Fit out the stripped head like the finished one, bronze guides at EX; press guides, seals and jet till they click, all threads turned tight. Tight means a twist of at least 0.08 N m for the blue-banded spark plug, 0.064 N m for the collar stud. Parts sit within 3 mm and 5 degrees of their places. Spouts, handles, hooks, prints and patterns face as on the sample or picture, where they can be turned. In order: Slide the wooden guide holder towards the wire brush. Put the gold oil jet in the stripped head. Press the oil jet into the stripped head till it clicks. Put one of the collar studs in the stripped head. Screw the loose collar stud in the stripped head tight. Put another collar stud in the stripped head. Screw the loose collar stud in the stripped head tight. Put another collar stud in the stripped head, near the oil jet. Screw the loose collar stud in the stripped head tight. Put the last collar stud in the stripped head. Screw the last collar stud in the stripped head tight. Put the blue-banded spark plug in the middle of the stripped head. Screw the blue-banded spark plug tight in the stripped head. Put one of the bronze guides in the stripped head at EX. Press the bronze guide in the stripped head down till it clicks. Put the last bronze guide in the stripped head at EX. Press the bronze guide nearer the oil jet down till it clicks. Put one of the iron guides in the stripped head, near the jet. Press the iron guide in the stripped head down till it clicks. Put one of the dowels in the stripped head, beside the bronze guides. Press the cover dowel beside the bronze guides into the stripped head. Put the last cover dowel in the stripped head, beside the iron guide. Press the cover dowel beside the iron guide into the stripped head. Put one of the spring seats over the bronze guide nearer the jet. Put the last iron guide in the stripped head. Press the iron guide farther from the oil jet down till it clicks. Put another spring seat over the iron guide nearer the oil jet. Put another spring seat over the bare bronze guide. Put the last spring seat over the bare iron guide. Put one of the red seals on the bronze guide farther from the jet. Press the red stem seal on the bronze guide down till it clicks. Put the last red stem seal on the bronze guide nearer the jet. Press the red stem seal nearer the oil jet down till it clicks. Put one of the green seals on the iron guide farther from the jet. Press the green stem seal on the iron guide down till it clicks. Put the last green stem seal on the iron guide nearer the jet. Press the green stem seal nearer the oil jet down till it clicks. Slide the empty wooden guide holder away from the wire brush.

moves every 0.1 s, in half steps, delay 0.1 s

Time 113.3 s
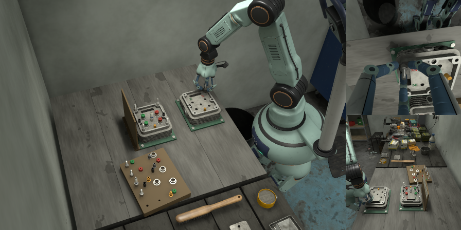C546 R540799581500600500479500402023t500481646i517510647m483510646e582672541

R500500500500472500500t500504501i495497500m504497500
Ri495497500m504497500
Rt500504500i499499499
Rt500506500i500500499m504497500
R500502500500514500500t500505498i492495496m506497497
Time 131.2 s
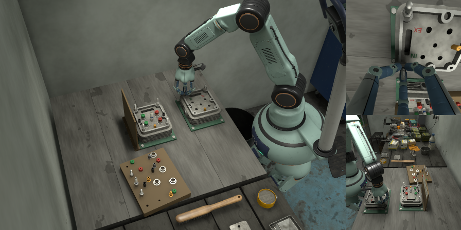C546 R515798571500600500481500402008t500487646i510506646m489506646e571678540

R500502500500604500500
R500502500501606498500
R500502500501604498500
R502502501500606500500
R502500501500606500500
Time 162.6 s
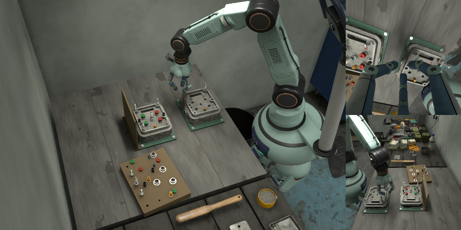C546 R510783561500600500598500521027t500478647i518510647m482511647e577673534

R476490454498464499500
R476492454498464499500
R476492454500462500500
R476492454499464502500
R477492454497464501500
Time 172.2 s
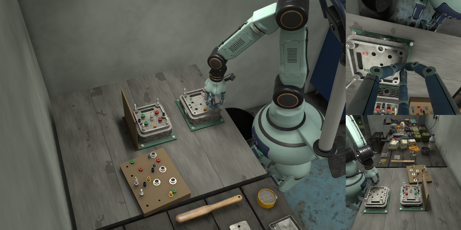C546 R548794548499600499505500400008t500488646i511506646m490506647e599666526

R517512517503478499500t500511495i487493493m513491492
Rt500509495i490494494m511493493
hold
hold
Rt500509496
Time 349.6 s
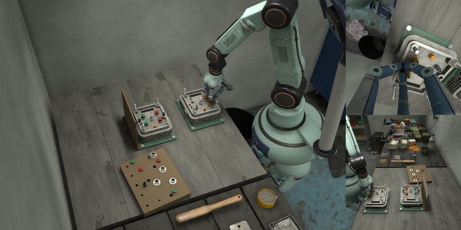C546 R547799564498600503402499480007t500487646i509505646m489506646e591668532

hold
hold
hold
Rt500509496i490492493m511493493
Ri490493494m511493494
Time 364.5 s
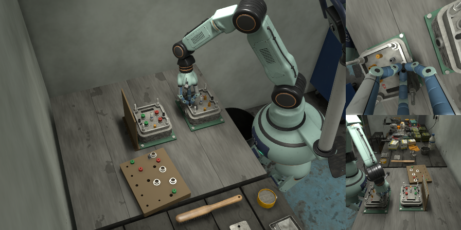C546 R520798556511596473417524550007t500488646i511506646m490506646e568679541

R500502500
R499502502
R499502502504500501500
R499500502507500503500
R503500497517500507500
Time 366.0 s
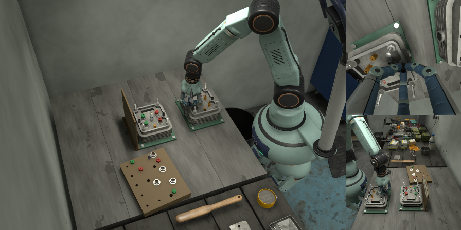C546 R521799554497599510415493553007t500488646i511506646m491506646e578673531

hold
hold
R501498503498500499500
R500496504487500495500
R498496506476500490500
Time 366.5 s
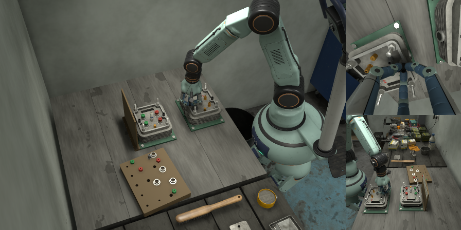C546 R521799554498600508415494553007t500488646i511506646m491506646e578673531

R497496507470500490500
R495496507466500488500
R495496507466500488500
R497498507468500489500i492496496m507495496
R499498504480500492500
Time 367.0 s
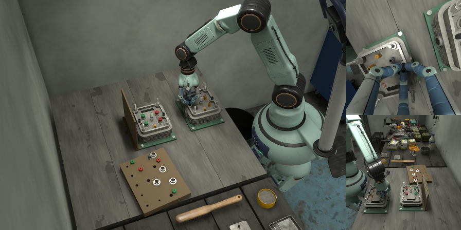C546 R520797555509597479416519551007t500488646i511506646m491506646e572677538

hold
hold
R500500500
hold
R502504501
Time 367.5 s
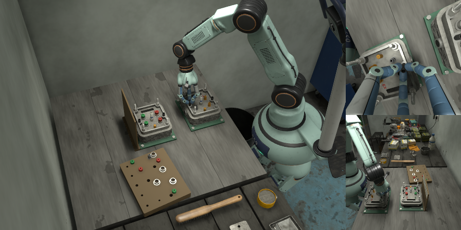C546 R520797555511596473417524550007t500488646i511506646m490505646e569679541

R502506501
R500506500
R500506500
R499504502
R499502504
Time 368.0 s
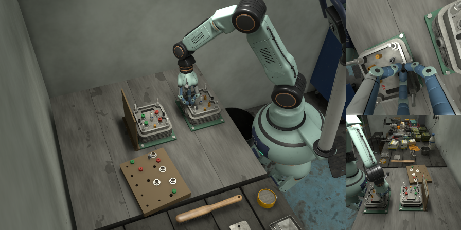C546 R520799556511596473417524550007t500488646i511506646m490505646e568679542

R499500502504502501500
R499500502509500504500
R501500498517500505500
R502500494525500508500
R502500494529500509500t501507496m507497496
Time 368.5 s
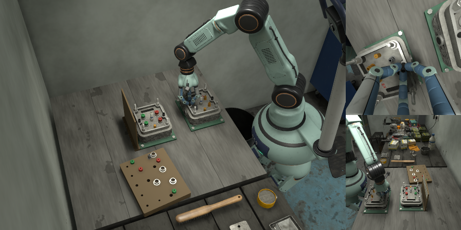C546 R520799556508598482416517552007t500488647i511506646m491505646e570678539

R502502494529500509500
R502502494527498509500
R502502494523498507500
R502504494516500504500
R501504496510500502500
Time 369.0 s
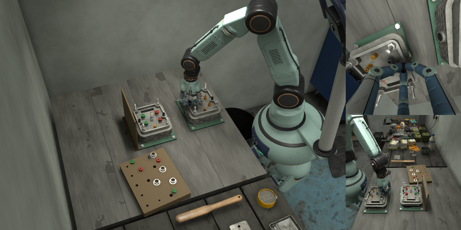C546 R521799555500600506415497553007t500488646i511506646m491506646e576674532

hold
hold
hold
R501500503
R501498503498500499500
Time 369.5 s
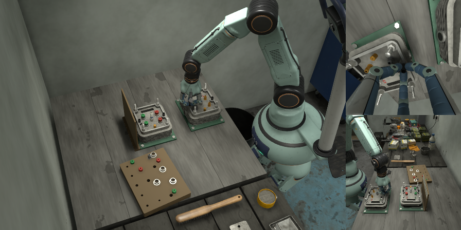C546 R521799554500600509415495553007t500488646i511506646m491506646e577673531

R500498504489502496500
R500496506477502493500
R497496507470500490500
R497496507468500489500
R497496507465500490500t501506498i492494496m506495497
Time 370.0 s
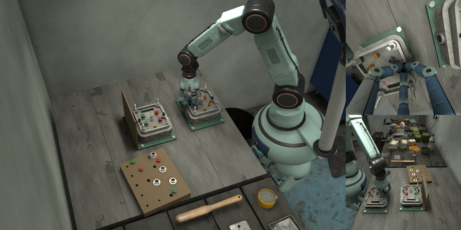C546 R521798555506599491416509553007t500489646i511506646m491506646e574675535

R498498506467500491500
R499498504481500494500
hold
R501500498498500499500
hold
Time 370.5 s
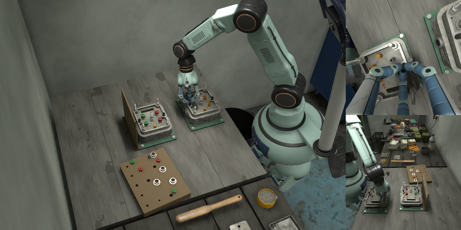C546 R521798556511596473417524550008t500488646i511505646m490505646e569679541

hold
R499502502
R497504501
R498506499t501506497i491496496m508496496
R500506500
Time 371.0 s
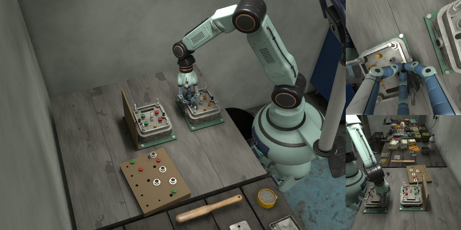C546 R520798556511596473417524550008t500488646i511505646m490505646e568679542

hold
R499500504
R499500504504500501500
R499500502509500504500
R501500498519500506500
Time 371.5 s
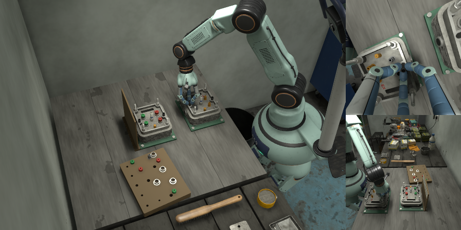C546 R520799556511596475416522550007t500488646i511506647m491505646e568679542

R502500494527500509500t501507496m505496496
R503500493530500510500
R503502493530500510500
R503502493529500509500
R502502494524500510500
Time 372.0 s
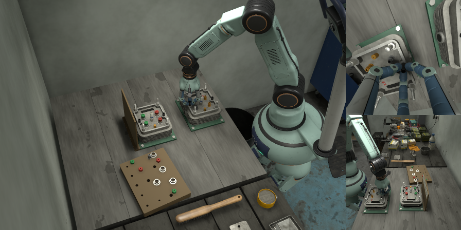C546 R520799555502600499415502553007t500488646i511506647m491505646e575675534

R501504496517500507500
R501504498509500504500
hold
hold
hold
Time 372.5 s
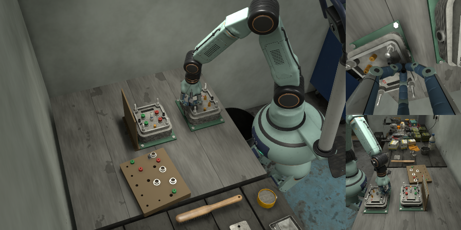C546 R521799554498599510416492553007t500488646i510507647m491505646e578673531

R502500501
R501498503499500497500t501506498i492493495m505496498
R500496504489500496500
R500496506478500491500
R497496507468500489500
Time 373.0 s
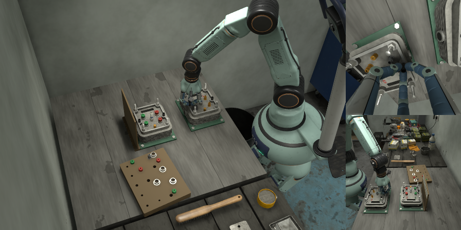C546 R521799555500600505415498553008t500488646i511506647m490505646e577673531

R495496507464500488500
R497496507464500488500
R497498507468500489500
R496498505479502494500
hold
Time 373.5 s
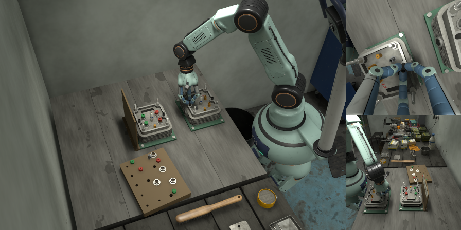C546 R520798556511596474417523550008t500488646i511506647m490505646e570678540

hold
R503502497504498500500
R503504497508498497500
R501506498
R500506500503500499500
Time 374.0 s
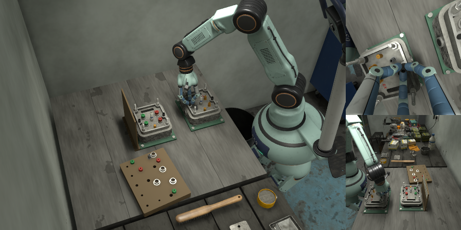C546 R521798555513596476417523550008t500488646i511506647m490505646e569679541

R499504502
hold
R499500502504500501500
R499500502509500504500
R501500498519500506500
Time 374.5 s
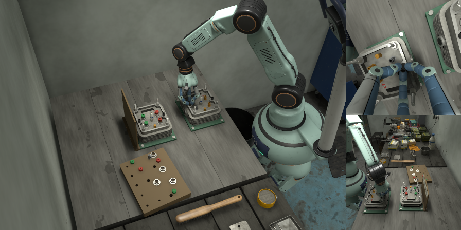C546 R520799556512597478417522551007t500488647i511506647m491505646e568679540

R504500495527500509500
R505500493529498509500t501507497m505498498
R503502493529498509500
R503502493527500509500
R505502493524500510500
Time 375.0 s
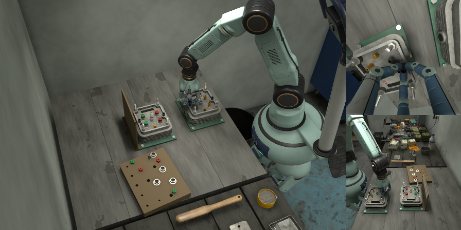C546 R521799555504600503415502553008t500488646i511506647m490506647e575675533

R504504495517500507500
R501504496507500503500t501506497m505495496
hold
hold
hold
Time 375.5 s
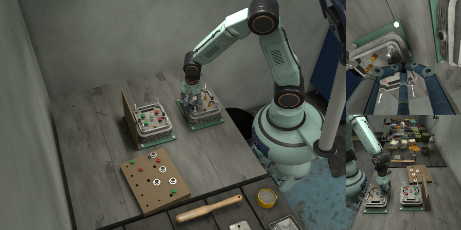C546 R521799554499599513416492553007t500489646i511506647m491506646e578673530

R502502501501500498500
R501500503
R500498504489500496500
R500496506478500491500
R497496507470500490500
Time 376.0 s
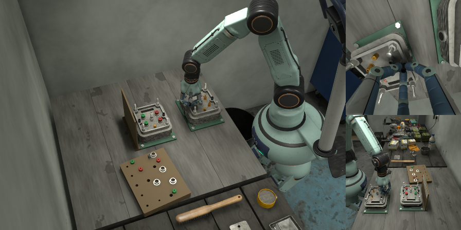C546 R521799554502600508415497553007t500488646i511506647m490505646e577673531

R495498507466500488500t501506497i491493495m505497498
R495498507464502488500
R495496507468502489500
R499498504479500494500
hold
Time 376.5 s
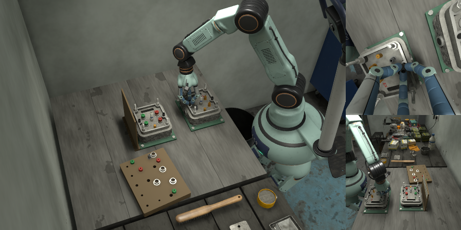C546 R520798556512597478417522551008t500488646i510506647m490506647e570678539

R501500498
hold
hold
R499502502
R499506502
R497506501
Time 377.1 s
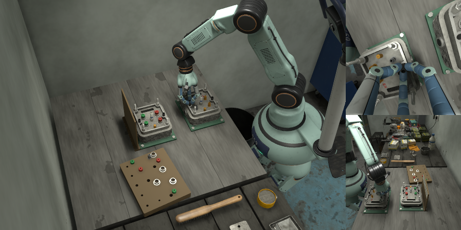C546 R520798555513596477417523550008t500488646i510506647m490506647e569679540

R497504501
R499502502
R501502503
R499500502504500501500
R500500500509500504500
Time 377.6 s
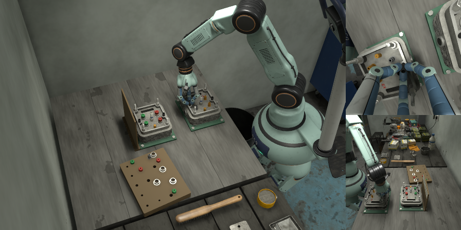C546 R520799556512597477417523551008t500488646i510506647m490506647e568679541

R501500496519500507500
R504500495529500509500
R505500493530500510500
R503500493530498512500
R505502493530498512500t501504498i495494496m503498498
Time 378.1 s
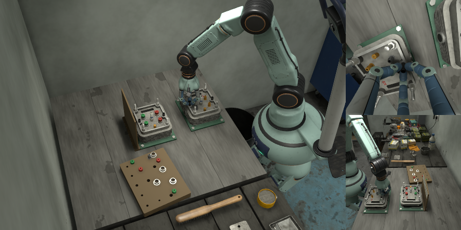C546 R520799555504600498416505553008t500488646i510506647m490506647e573676535

R505502493526500510500
R502502494517500507500t501505497
R501502498509500504500i494495496
R500502500
hold
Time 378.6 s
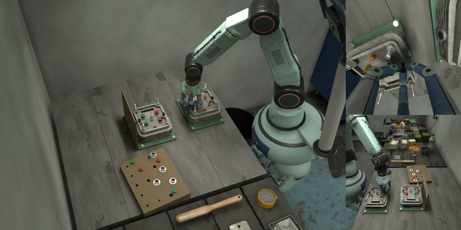C546 R521799554497599515416489553008t500487646i511505646m490505646e578673530

hold
Rt500504499i495496498m502499499
Rt500501500i498499500m501500500
Rt500499500i501500500m499501500
Rt500497500i502501500m497501500
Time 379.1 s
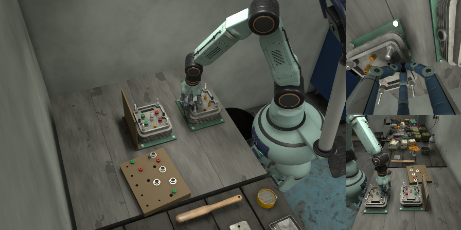C546 R521799554497599515416489553009t500487647i512506647m490506647e578673530

Ri502501499
Rm498501500
Rm498502500
Ri501501500
R500498500
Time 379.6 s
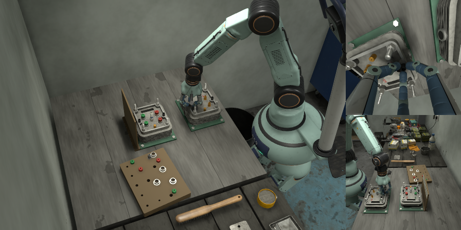C546 R521800554497599515416489553015t500484647i514507646m487508647e578673530

R500490500494500500500
R499482502488500497500
R499480504482500497500
R497482501478500496500t500499500i500501500
R497490501484500498500
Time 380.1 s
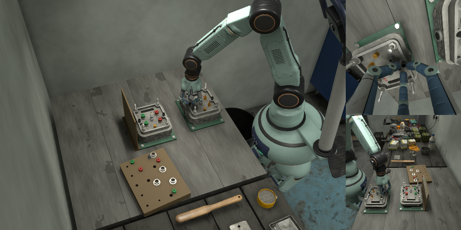C546 R521796554499600505416497553016t500484647i514507646m486508647e579672531

hold
R500500500
Rt500505500i497498500m504497500
hold
Rt500505500i496498500m504497500
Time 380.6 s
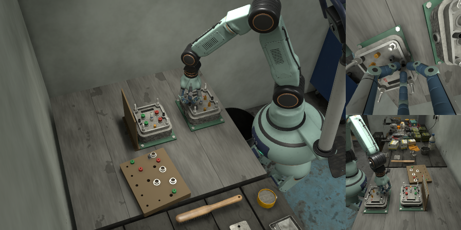C546 R521795554500600500415500553013t500485647i513508646m487507647e579673532

Rt500505500i496498500m505497500
Rt500505500i496498500m505498500
Rt500505500i496498500m505497500
Rt500505500i496498500m505497500
Ri496497500
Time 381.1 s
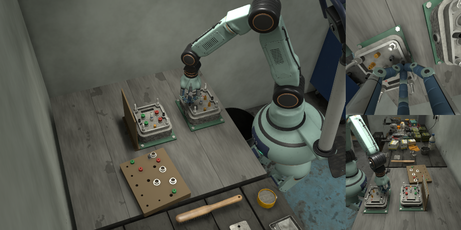C546 R521795554500600500415500553001t500492647i508505647m493504648e579673532

Rt500502499i499499499m503498498
R500506500t500506497i494496497m508495496
R500514500m507495496
R500516500
R500516500
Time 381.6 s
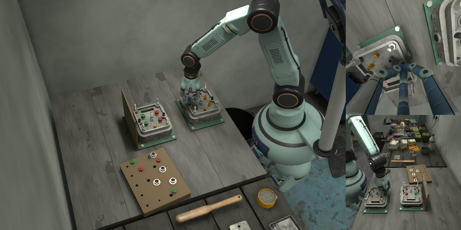C546 R520797554500600500415500553000t500493647i507504647m494504648e578673532

R502518501t500509496i490494494m512493493
R500522500t500514493i484491490m517489488
R500526500t500515492i482489488m519488487
R500530500m519488487
hold
hold
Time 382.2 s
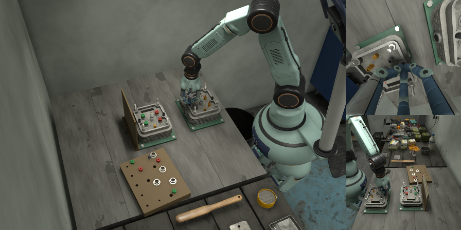C546 R521797554499600500416499553000t500495647i507504647m495504647e577673533

R500498500
R497468497501502498500t500514492i483490488m518488487
R491442486501516498500t500506495i490494492m511492491
R482434469500530500500t500493499i504502498m496501497
R466452445500534500500t500483500i513507500m486507499
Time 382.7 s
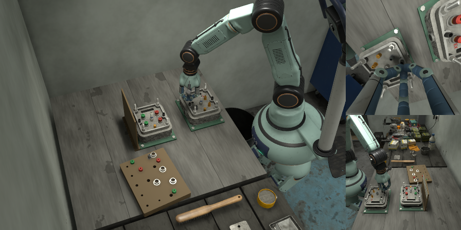C546 R519789552500600500420500561000t500494646i507504646m495504647e581672531

R452474427500534500500t500484500i513508501m485508500
R445486416500536500500
R444490413500538500500
R444492413498536499500
R444494413498536499500
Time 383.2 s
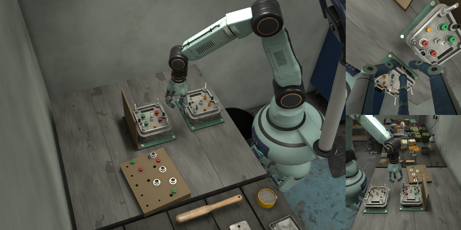C546 R506782531500600501445500584030t500477646i520511647m480511646e579673526

R446498414499536502500
R447506412499536502500
R446514414499536502500
R445522416500538500500
R448532419498538499500
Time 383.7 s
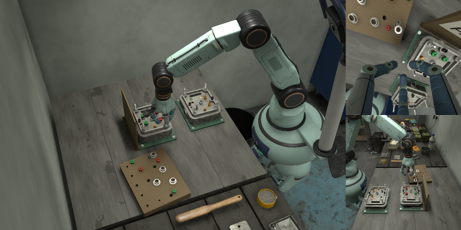C546 R491783507500600501477499597031t500477646i520512647m479512647e568680519

R452546425499534502500
R465566443499520502500
R479578466
R490568487
R497548497499500502500
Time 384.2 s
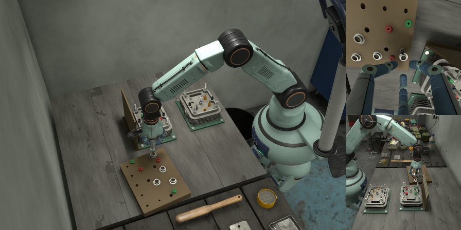C546 R481799491501600500497500600031t500477646i520512647m479512647e554693511

R502526501
hold
hold
hold
R499516502
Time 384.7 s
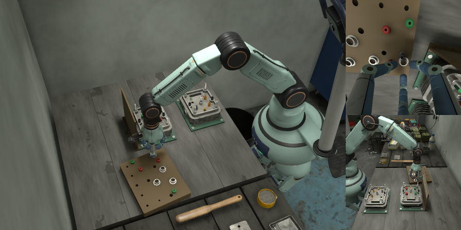C546 R481804491500600500497500600031t500477646i520512647m479512647e551695510

R499532502
R499534502
R500524500
R500514500
hold
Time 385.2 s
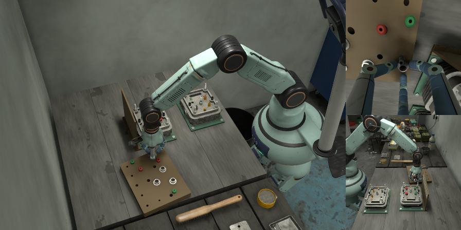C546 R481811491500600500497500600031t500477646i520512647m479512647e549698509

hold
Rt500504500i496497500m504498500
hold
Ri496497500m504498500
Rt500504501i495498500m504498500
Rt500504501i495498500m504498500
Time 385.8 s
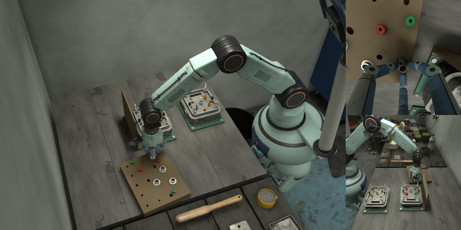C546 R481811491500600500497500600023t500480646i517509647m483510647e549698509

Rt500504500i495498500m504497500
Rt500501500i499499500m502499500
Rt500504498i495497497m504497497
Rt500506497i492495495m507496496
hold
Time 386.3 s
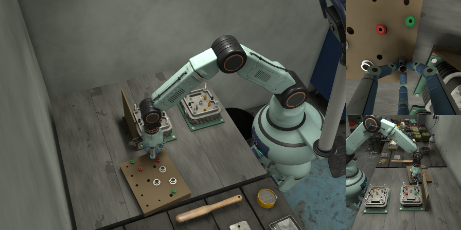C546 R481811491500600500497500600017t500483647i514508647m485508647e549698509

Ri493496496
Ri494496497
hold
R500496500
R500478500
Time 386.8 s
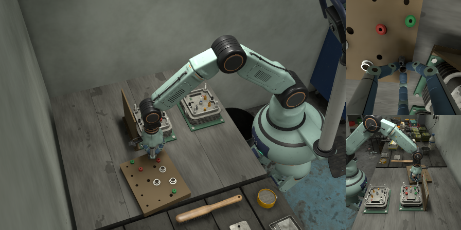C546 R481811491500600500497500600016t500484647i513508646m486508646e549698509

R500454500
R502430501
R506418507
R526428527500506500500
R547448549500512500500
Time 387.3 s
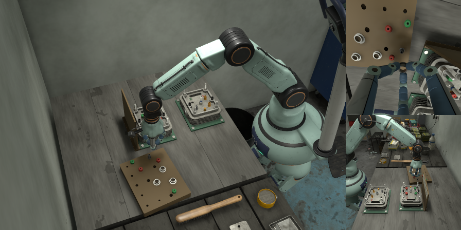C546 R482795493500600500497500600016t500484647i513508646m486508646e554692511

R560466565499516497500
R568482572498522495500
R571490576498524495500
R573490577498524495500
R573490577498524495500
